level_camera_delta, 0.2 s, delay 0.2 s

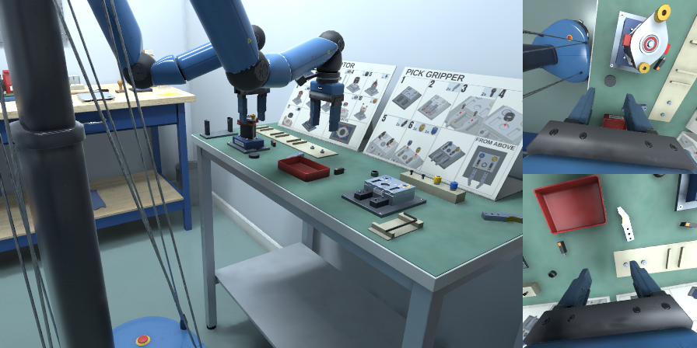R 188 269 1126, -1 100 0, -56 -1 83, 70. L -25 257 1150, 0 100 1, 84 -1 54, 52. Base. Camera 380, 0 36 93, 100 -1 0

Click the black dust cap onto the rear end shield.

R519504489500481499500 L504562496499501500500 B500500500
